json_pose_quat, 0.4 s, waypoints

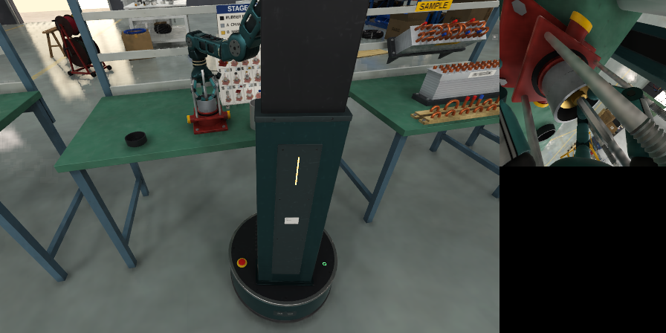R 298 338 893, -58 -18 -79, -76 -21 61, 81, tips 0 -115 131, 15 9 142, -12 7 141. Base. Camera -720 102 1328, 79 5 -62, 3 -100 -3
{"arm": {"position": [0.298, 0.338, 0.893], "rotation": [0.264, 0.756, -0.570, -0.188], "gripper": 0.081, "thumb": [0.000, -0.115, 0.131], "index": [0.015, 0.009, 0.142], "middle": [-0.012, 0.007, 0.141]}, "base": [0.000, 0.000, 0.000]}

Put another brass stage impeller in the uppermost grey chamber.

{"arm": {"position": [0.298, 0.338, 0.899], "rotation": [0.265, 0.755, -0.570, -0.186], "gripper": 0.095, "thumb": [0.000, -0.116, 0.132], "index": [0.023, 0.014, 0.147], "middle": [-0.022, 0.013, 0.146]}}
